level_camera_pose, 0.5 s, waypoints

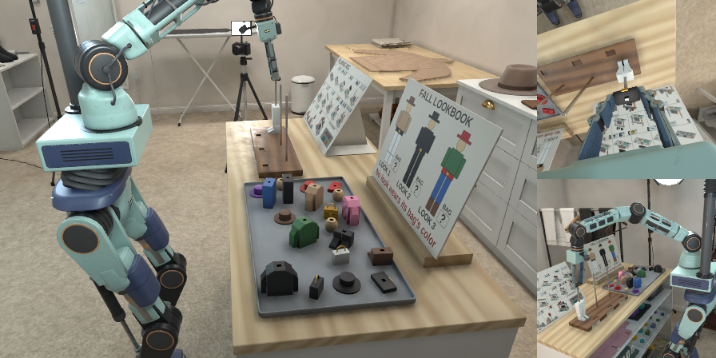R 15 330 1521, 18 98 2, -11 0 99, 52. Base. Camera 586, -1 45 89, 100 2 0
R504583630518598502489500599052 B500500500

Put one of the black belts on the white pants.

R504603630517599502490500600044
